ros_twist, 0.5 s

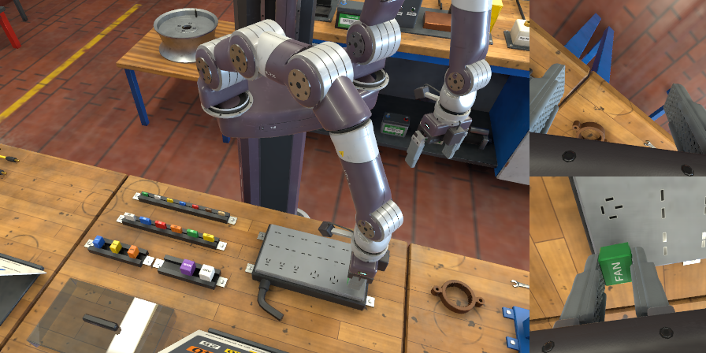R 505 -11 88, 0 0 -100, -83 56 0, 27. L 318 253 216, 0 0 -100, 0 100 0, 94. Base. Camera 816 -319 855, -64 20 -74, 29 96 0

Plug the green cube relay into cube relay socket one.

right_twist: {linear: {x: 0.003, y: 0.008, z: -0.022}, angular: {x: 0.00, y: 0.00, z: 0.00}}
right_gripper: {position: 0.000}
left_twist: {linear: {x: 0.000, y: 0.000, z: 0.000}, angular: {x: 0.00, y: 0.00, z: 0.00}}
left_gripper: {position: 0.094}
cmd_vel: {linear: {x: 0.000, y: 0.000}, angular: {z: 0.000}}
